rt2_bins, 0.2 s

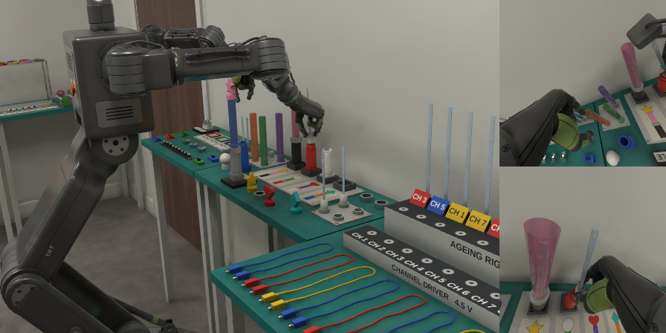R 609 39 889, 8 23 -97, 96 -29 2, 6, tips 15 32 124, 15 61 125, 7 45 62, -10 43 56, -22 41 51. L 473 240 985, 0 0 -100, -92 -39 0, 20, tips 15 -22 124, 15 -72 125, 6 -43 74, -10 -40 66, -21 -39 59. Base. Camera -184 -1518 1352, 34 89 -31, 93 -37 -6

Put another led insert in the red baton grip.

0 129 131 127 125 129 128 255 128 128 128 128 128 128 128 128 128 128 128 128 128 128 128 128 128 128 128 128 128 199 128 128 128 128 128 128 128 128 128 128 128 128 128 128 128 128 128 128
